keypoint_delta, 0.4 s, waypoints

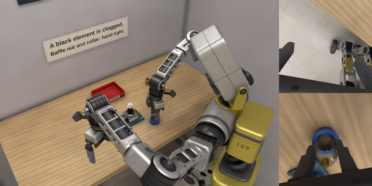R 84 998 1005, 0 100 0, 34 0 -94, 37. L -126 791 627, 0 100 0, 53 0 85, 110. Base. Camera 1047, 0 65 76, 100 -1 0

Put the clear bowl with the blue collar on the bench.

R500500500492500521508500479 L500500500 B500500500
